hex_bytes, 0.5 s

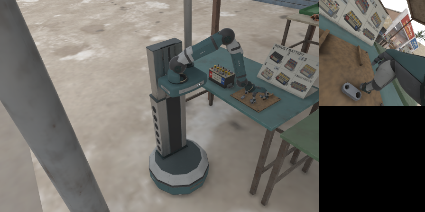R 655 1038 1345, 26 97 -1, 97 -26 -2, 46, tips 16 5 124, 15 87 124, 6 44 75. Base. Camera 1919, -5 61 79, 100 9 0

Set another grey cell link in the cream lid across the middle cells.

88E61A6A3A84834809C2E8068B475680F78179E8008007F4800800800
